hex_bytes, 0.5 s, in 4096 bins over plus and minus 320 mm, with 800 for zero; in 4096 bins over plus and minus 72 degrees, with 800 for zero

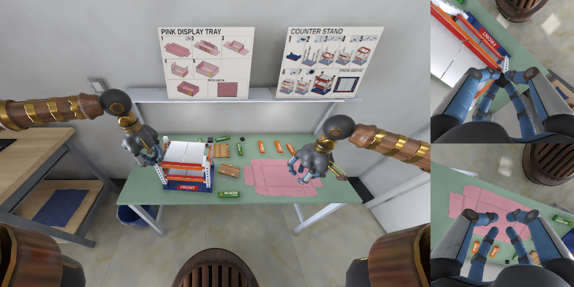R 398 580 360, 0 100 0, -91 0 42, 32, tips 0 -26 179, 26 0 179, 0 26 179, -26 0 179. L -275 509 397, 9 100 2, -7 2 -100, 22, tips 0 20 178, 21 1 179, 1 -21 178, -20 0 178. Base. Head 0 46. Camera 766, 0 72 70, 100 0 0

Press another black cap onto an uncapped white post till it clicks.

8017FD800800800800D618008008008008008008008008008008008007FC804849800800800F788008008007F98027FC8008008007FE7FA800800800800800800
